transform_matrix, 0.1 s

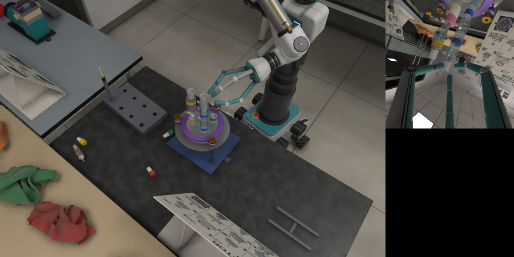R 602 76 356, 94 -25 -25, 28 95 11, 29, tips 0 -23 199, 18 10 199, -17 10 199. Base. Camera 1086 528 1130, -37 -43 -82, -74 67 -2
matrix: -0.210 0.282 0.936 0.602 0.170 0.953 -0.249 0.076 -0.963 0.107 -0.249 0.356; gripper: 0.029; thumb: 0.000 -0.023 0.199; index: 0.018 0.010 0.199; middle: -0.017 0.010 0.199
base: 0.000 0.000 0.000

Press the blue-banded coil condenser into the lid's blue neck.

matrix: -0.196 0.397 0.897 0.605 0.534 0.811 -0.241 0.075 -0.823 0.431 -0.371 0.373; gripper: 0.034; thumb: 0.000 -0.024 0.199; index: 0.021 0.012 0.200; middle: -0.020 0.012 0.200
